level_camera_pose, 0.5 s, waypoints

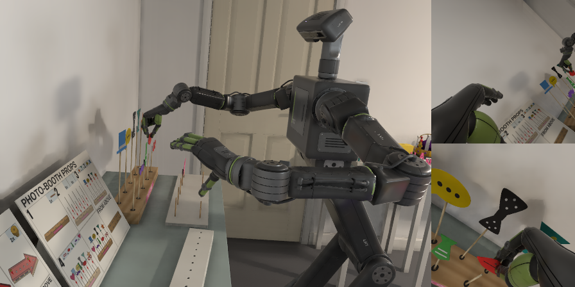R -246 366 1527, -10 99 -1, -99 -10 3, 0, tips 15 40 124, 24 51 125, 6 52 126, -10 43 56, -22 42 51. L -31 264 810, -57 62 54, 45 79 -42, 96, tips 15 12 123, 21 -106 124, 4 -106 125, -13 -107 122, -28 -104 102. Base. Camera 1371, 2 24 97, 100 -8 0
R439592632490599499401490503000t500500500i500500500m500500500r500500500l500500500 L492566452443562554545579458096t500500500i500500500m500500500r500500500l500500500 B500500500

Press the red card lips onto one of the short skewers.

R439598631488599499401488503000t501513495i498494498m500494497r500499500l501499501 L492566453443562554545579458096
